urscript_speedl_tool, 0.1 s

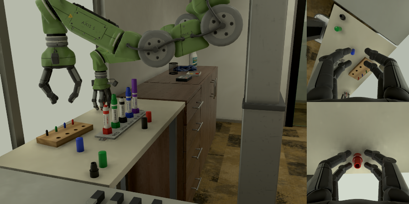R -264 380 1378, 0 100 0, -33 0 -94, 30, tips 18 -23 146, 18 23 147, -18 24 146, -18 -24 147. L -273 193 814, 0 100 0, -98 0 -18, 31, tips 19 23 147, 18 -24 146, -18 -24 146, -18 24 147. Base. Camera 398, -1 25 97, 100 2 0

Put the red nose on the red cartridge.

speedl(in_tool([0.000, 0.000, 0.000, 0.00, 0.00, 0.00]), a=5) # right
rq_move(210) # right
set_thumb([0.000, 0.020, 0.000]) # right
set_index([0.000, -0.025, 0.000]) # right
set_middle([0.000, -0.025, 0.000]) # right
set_ring([0.000, 0.025, 0.000]) # right
speedl(in_tool([0.000, 0.000, 0.000, 0.00, 0.00, 0.00]), a=5) # left
rq_move(192) # left
set_thumb([0.000, 0.000, 0.000]) # left
set_index([0.000, 0.000, 0.000]) # left
set_middle([0.000, 0.000, 0.000]) # left
set_ring([0.000, 0.000, 0.000]) # left
set_base([0.000, 0.000, 0.00])
